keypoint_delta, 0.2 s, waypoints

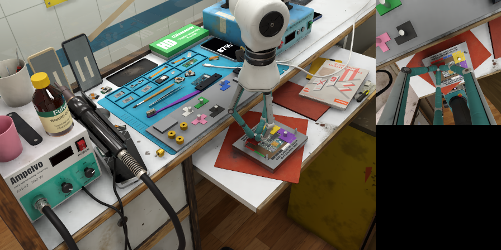R 113 579 622, 0 100 0, 99 0 -14, 4, tips 0 -9 199, 7 4 199, -7 4 199. Base. Camera 1339, -5 65 76, 100 8 0

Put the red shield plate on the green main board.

R501501501503499498494499499t500508497i488494495m511494495 B500500500
